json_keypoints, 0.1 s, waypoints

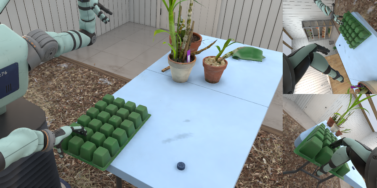R 409 65 38, 5 35 -93, 12 93 36, 81, tips 13 -11 103, 18 88 105, 4 90 105. L 263 467 334, 63 34 -70, -47 88 -1, 81, tips 13 10 103, 18 -89 104, 3 -90 105. Camera 955 -357 683, -45 70 -56, 84 54 0
{"right": {"points": [402.7, 22.7, 150.6, 402.6, 18.5, 20.5, 415.0, 111.7, 56.4], "thumb": [12.7, -10.7, 103.2], "index": [18.0, 88.3, 104.5], "middle": [3.6, 90.0, 105.0]}, "left": {"points": [186.7, 427.0, 417.8, 239.1, 511.6, 334.0, 286.6, 422.9, 334.6], "thumb": [12.8, 10.3, 103.3], "index": [17.8, -89.0, 104.3], "middle": [3.5, -89.5, 105.2]}}

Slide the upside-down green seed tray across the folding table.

{"right": {"points": [403.5, 18.7, 155.3, 403.3, 14.5, 25.2, 414.8, 107.8, 61.1], "thumb": [12.6, -10.3, 103.3], "index": [17.8, 87.4, 104.7], "middle": [4.2, 81.8, 106.3]}, "left": {"points": [186.8, 427.4, 417.1, 239.1, 511.9, 333.2, 286.7, 423.3, 333.8], "thumb": [12.7, 10.3, 103.3], "middle": [3.4, -89.4, 105.3]}}
